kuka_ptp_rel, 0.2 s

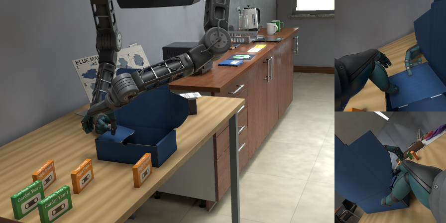R joints -27 5 -4 71 141 -56 -78, 290 -103 74, 29 94 -16, 94 -25 22, 51, tips 15 2 124, 15 93 125, 7 43 74, -10 40 66. L joints 30 7 -61 67 74 -55 -57, 389 -124 107, -18 -14 -97, 4 99 -15, 70, tips 15 -4 124, 22 -89 125, 4 -89 126, -13 -90 121. Torso joints 574. Base. Camera 1730 561 644, -90 -29 -31, -29 96 -7

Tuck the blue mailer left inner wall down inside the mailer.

R: GRIP(48.6)
L: PTP_REL {A1 -0.18, A2 0.14, A3 -0.06, A4 0.26, A5 -0.10, A6 0.09, A7 0.10}
L: GRIP(69.9)
